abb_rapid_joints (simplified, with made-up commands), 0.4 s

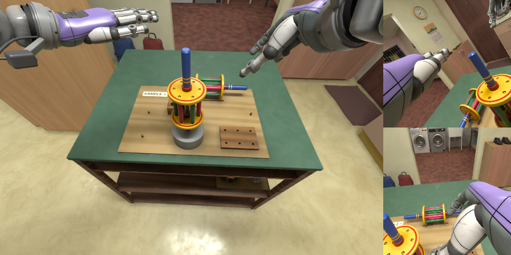R joints 142 60 -99 138 64 -69 120, 460 -97 373, 21 53 -82, 93 -37 0, 44, tips 15 6 125, 15 87 126, 6 44 74, -10 40 66. L joints 118 76 -88 122 92 -28 1, 507 163 341, 34 -34 -88, -62 63 -48, 30, tips 55 -104 75, 27 -144 96, 4 -153 102, -18 -145 97. Torso joints 435. Base. Head 3 53. Camera 158 4 549, 60 3 -80, 5 -100 0
T_ROB_R: MoveAbsJ [142.4,59.9,-99.3,138.3,63.7,-68.9,120.2], v10, fine, tool0;
T_ROB_R: g_MoveTo 43.9;
T_ROB_R: Set_thumb [15.2,6.3,124.8];
T_ROB_R: Set_index [15.1,86.6,125.6];
T_ROB_R: Set_middle [6.5,43.8,74.3];
T_ROB_R: Set_ring [-9.9,40.3,65.7];
T_ROB_L: MoveAbsJ [118.1,76.3,-88.2,121.8,91.9,-28.0,0.8], v10, fine, tool0;
T_ROB_L: g_MoveTo 29.6;
T_ROB_L: Set_thumb [55.2,-104.0,74.5];
T_ROB_L: Set_index [26.7,-143.7,96.5];
T_ROB_L: Set_middle [4.1,-153.4,102.0];
T_ROB_L: Set_ring [-17.6,-145.1,97.5];
Set_torso [435.1];
Set_base [0.0,0.0,0.0];
Set_head [2.9,53.4];

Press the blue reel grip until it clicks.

T_ROB_R: MoveAbsJ [142.4,59.8,-99.3,138.4,63.7,-69.0,120.3], v10, fine, tool0;
T_ROB_R: g_MoveTo 43.6;
T_ROB_R: Set_thumb [15.2,6.4,124.8];
T_ROB_R: Set_index [15.1,86.8,125.6];
T_ROB_R: Set_middle [6.5,43.8,74.4];
T_ROB_R: Set_ring [-9.9,40.3,65.8];
T_ROB_L: MoveAbsJ [117.6,78.4,-87.2,120.9,97.8,-29.0,-5.6], v40, fine, tool0;
T_ROB_L: g_MoveTo 30.0;
T_ROB_L: Set_thumb [55.1,-104.1,74.5];
T_ROB_L: Set_index [26.8,-142.9,97.4];
T_ROB_L: Set_middle [4.0,-153.3,102.3];
T_ROB_L: Set_ring [-17.4,-144.8,97.5];
Set_base [0.0,0.2,0.0];
